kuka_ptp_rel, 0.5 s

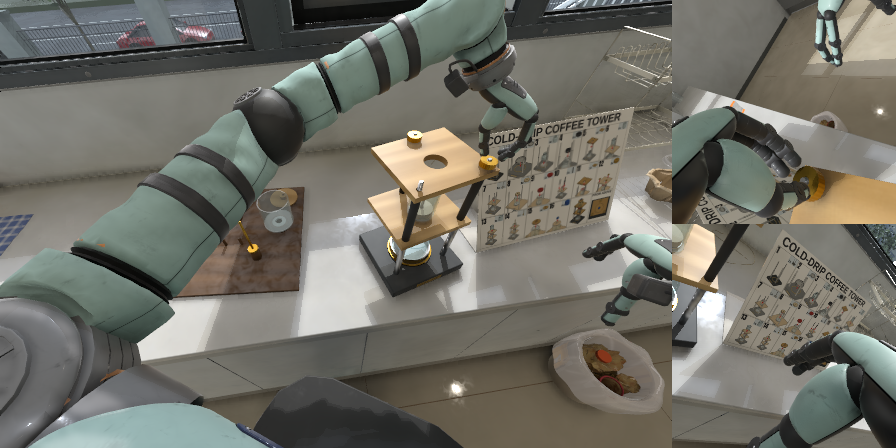R joints 64 85 -44 143 95 -100 107, 398 -227 1054, 0 0 -100, 100 0 0, 81, tips 13 -10 103, 18 89 104, 3 90 105. L joints 95 24 -52 58 126 -92 -4, 555 -67 1121, 0 0 -100, -10 100 0, 14, tips 13 -27 104, 20 -53 105, 5 -54 105. Torso joints 262. Base. Head 22 45. Camera 123 29 1384, 58 27 -77, 37 -93 -4

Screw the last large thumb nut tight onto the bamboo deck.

R: PTP_REL {A1 0.06, A2 -0.04, A3 -0.03, A4 0.04, A5 0.03, A6 -0.09, A7 0.10}
L: PTP_REL {A1 0.06, A2 1.60, A3 0.43, A4 1.49, A5 1.42, A6 -1.42, A7 0.59}
L: GRIP(31.5)
L: SET_thumb({thumb_x -0.1, thumb_y 10.6, thumb_z -0.1})
L: SET_index({index_x -0.1, index_y -9.8, index_z -0.1})
L: SET_middle({middle_x 0.0, middle_y -10.1, middle_z 0.0})
